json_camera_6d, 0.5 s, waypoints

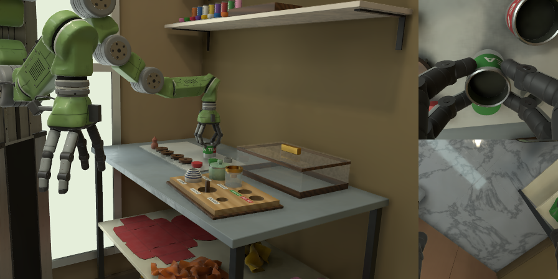R -255 65 763, -3 98 19, 19 -18 96, 126, tips 18 -74 147, 18 74 147, -18 74 147, -18 -74 147. L -4 20 1714, -3 98 19, 92 -5 39, 21, tips 18 19 146, 18 -19 146, -18 -22 146, -18 22 146. Base. Camera 429, 3 -98 -19
{"right": {"position": [-0.255, 0.065, 0.763], "rotation": [-0.981, -0.069, 0.179, 0.189, -0.183, 0.965], "gripper": 0.126, "thumb": [0.018, -0.074, 0.147], "index": [0.018, 0.074, 0.147], "middle": [-0.018, 0.074, 0.147], "ring": [-0.018, -0.074, 0.147]}, "left": {"position": [-0.004, 0.020, 1.714], "rotation": [-0.392, -0.188, 0.901, 0.920, -0.050, 0.389], "gripper": 0.021, "thumb": [0.018, 0.019, 0.146], "index": [0.018, -0.019, 0.146], "middle": [-0.018, -0.022, 0.146], "ring": [-0.018, 0.022, 0.146]}, "base": [0.000, 0.000, 0.000]}

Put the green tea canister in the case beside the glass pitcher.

{"right": {"position": [-0.255, 0.066, 0.763], "rotation": [-0.981, -0.069, 0.179, 0.189, -0.185, 0.964], "gripper": 0.126, "thumb": [0.018, -0.074, 0.147], "index": [0.018, 0.074, 0.147], "middle": [-0.018, 0.074, 0.147], "ring": [-0.018, -0.074, 0.147]}, "left": {"position": [0.018, -0.017, 1.622], "rotation": [-0.391, -0.190, 0.901, 0.920, -0.048, 0.389], "gripper": 0.006, "thumb": [0.018, 0.011, 0.143], "index": [0.018, -0.006, 0.142], "middle": [-0.018, -0.006, 0.141], "ring": [-0.018, 0.006, 0.141]}, "base": [0.000, 0.000, 0.000]}
